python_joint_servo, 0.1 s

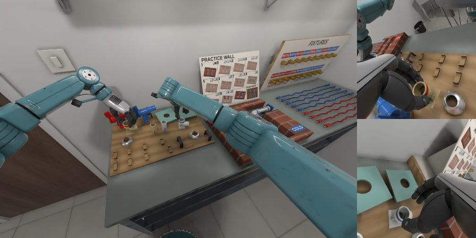R joints 81 -6 -70 54 26 -96 86, 629 -18 101, 0 0 -100, 81 -59 0, 45, tips 15 16 125, 24 77 125, 7 77 125. L joints 85 41 -73 65 114 -87 -79, 540 237 124, 0 0 -100, 21 98 0, 27, tips 16 -25 124, 24 -66 126, 7 -66 125. Torso joints 300. Base. Head 0 43. Camera 154 0 510, 73 0 -68, 0 -100 0
right.servo_j([1.415, -0.103, -1.215, 0.938, 0.460, -1.677, 1.509])
right.gripper.move(0.045)
right.move_thumb(0.015, 0.016, 0.125)
right.move_index(0.024, 0.077, 0.125)
right.move_middle(0.007, 0.077, 0.125)
left.servo_j([1.488, 0.713, -1.272, 1.137, 1.993, -1.520, -1.377])
left.gripper.move(0.027)
left.move_thumb(0.016, -0.025, 0.124)
left.move_index(0.024, -0.066, 0.126)
left.move_middle(0.007, -0.066, 0.125)
torso.move(0.300)
base.move(0.000, 0.000, 0.000)
head.move(-0.002, 0.751)

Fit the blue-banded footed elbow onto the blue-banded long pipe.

right.servo_j([1.404, -0.101, -1.221, 0.938, 0.454, -1.664, 1.505])
right.move_thumb(0.015, 0.017, 0.124)
left.servo_j([1.488, 0.713, -1.272, 1.138, 1.993, -1.520, -1.376])
left.gripper.move(0.012)
left.move_thumb(0.017, -0.040, 0.120)
left.move_index(0.023, -0.058, 0.123)
left.move_middle(0.006, -0.059, 0.122)
